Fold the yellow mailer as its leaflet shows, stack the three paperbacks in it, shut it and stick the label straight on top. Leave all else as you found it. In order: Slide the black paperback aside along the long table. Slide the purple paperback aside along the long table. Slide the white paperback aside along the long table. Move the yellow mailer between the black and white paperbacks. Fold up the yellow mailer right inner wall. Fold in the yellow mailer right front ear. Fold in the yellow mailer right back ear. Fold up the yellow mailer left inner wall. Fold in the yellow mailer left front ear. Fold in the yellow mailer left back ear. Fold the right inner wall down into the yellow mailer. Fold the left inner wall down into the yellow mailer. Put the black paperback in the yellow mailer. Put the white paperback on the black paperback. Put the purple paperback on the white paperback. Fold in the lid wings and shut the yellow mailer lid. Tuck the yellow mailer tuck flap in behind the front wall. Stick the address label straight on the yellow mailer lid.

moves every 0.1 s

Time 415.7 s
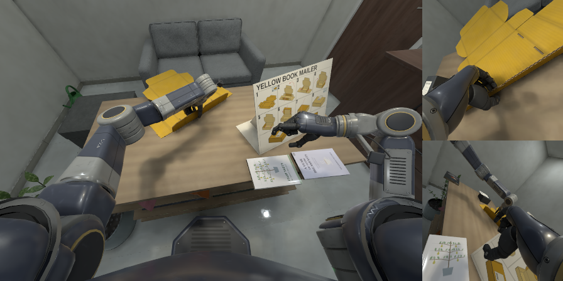C555 R563595317455588514416453527042t515508617i515586618m506544575r490540566l478539560e612608245 L484631384506600494568491427021t515471624i521435625m504435625r488436622l472434609e441575314 E500554

Lt500496500i500505500m500505500r500505500l500505500
Lt500496500i500505500m500505500r500504500
Lt501491497i500505498m500502499
R499499499 Lt500498500i500502500m500502500
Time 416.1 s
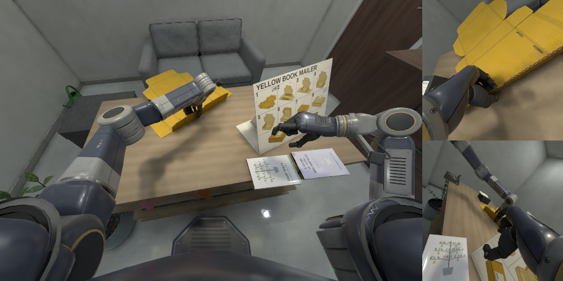C555 R563595317455588514416453527042t515508617i515586618m506544575r490540566l478539560e612608245 L485632384508599491568488428006t515463624i521443625m504442625r488442622l472440609e441575314 E500554

Lt500494498i500504499m500502499r500506500l500505500
Lt502483493i499510497m500505498
Lt504470485i499517493m501509496l501504500
Lt504469483i499517492r501506497
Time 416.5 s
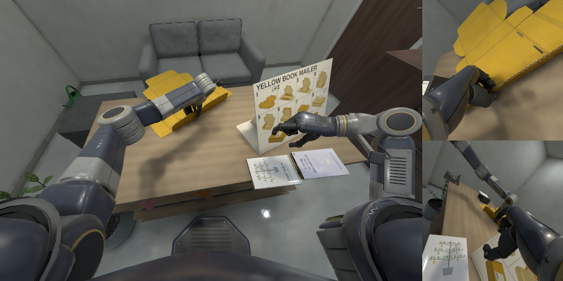C555 R563595317455588514416453527042t515508617i515586618m506544575r490540566l478539560e612608245 L484632384508599491568488428000t516459622i521445625m504445624r488445623l472445609e441575314 E500554

Lt504470484i499517492r501507497l500501500
Lm500508496l500502500
L500499497500501500500i496517492l500501500
L502497488500505500500m500506497
